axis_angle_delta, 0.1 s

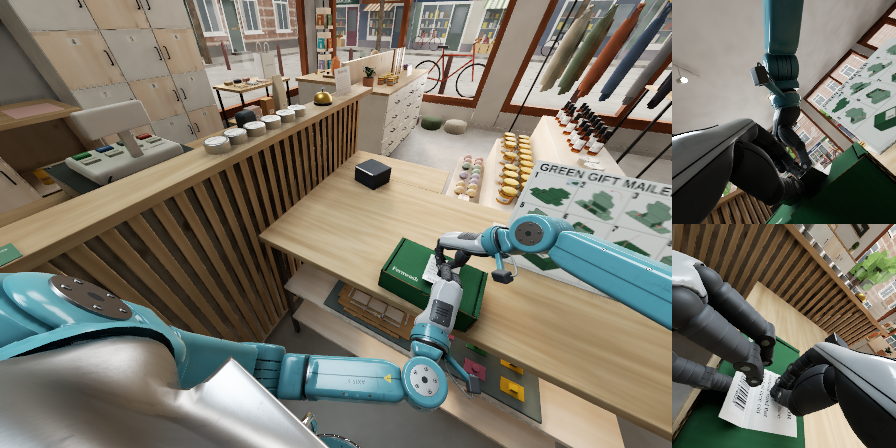R 580 8 905, 1 2 -100, 35 94 2, 0, tips 13 47 122, 22 47 124, 4 48 123. L 513 0 930, 86 13 -50, -50 -8 -87, 21, tips 17 -25 125, 21 -60 125, 5 -61 125. Base. Head 33 42. Camera 138 46 1369, 62 41 -67, 55 -84 0

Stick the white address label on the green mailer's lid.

right position: -0.1 -0.4 -1.2; rotation: -0.91 0.42 0.00 0.8; gripper: 0.0; thumb: 0.0 -0.3 0.0; index: 0.1 0.4 0.2; middle: -0.1 0.3 0.2
left position: -1.0 -0.1 1.2; rotation: -0.11 0.99 0.00 1.1; gripper: 2.3; thumb: -0.2 -0.1 -0.2; index: 0.0 -0.4 0.0; middle: 0.0 -0.3 0.0
base: 0.0 0.0 0.0
head: -0.1 -0.1
